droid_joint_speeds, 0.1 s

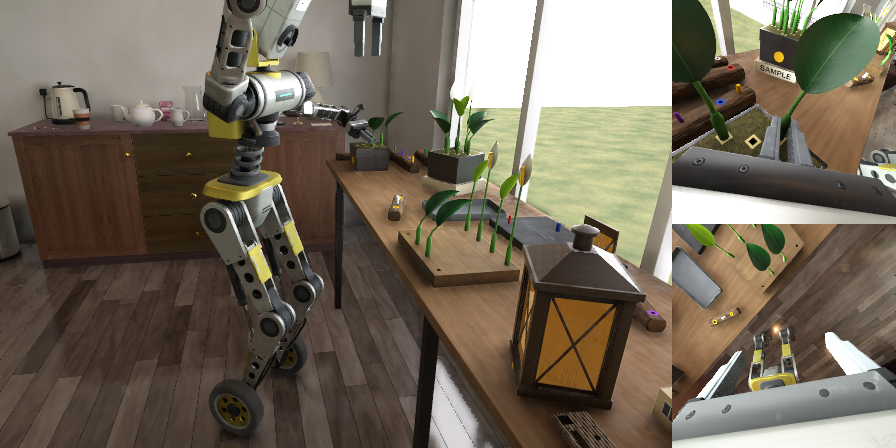R joints 154 21 -133 68 -34 105 -149, 429 -185 1303, 0 0 -100, 0 -100 0, 110. L joints 119 129 -115 61 140 -82 -98, 182 649 932, 82 -36 -44, -40 -92 0, 11. Torso joints 421. Base. Camera 800 -1300 1315, -35 87 -35, 93 38 1

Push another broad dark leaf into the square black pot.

[-0.01, -0.01, 0.00, -0.02, 0.00, 0.00, 0.00, 0.00, -0.02, -0.02, -0.04, 0.02, -0.07, 0.07, -0.01, 1.00, 0.000, 0.000, 0.000, 0.00]
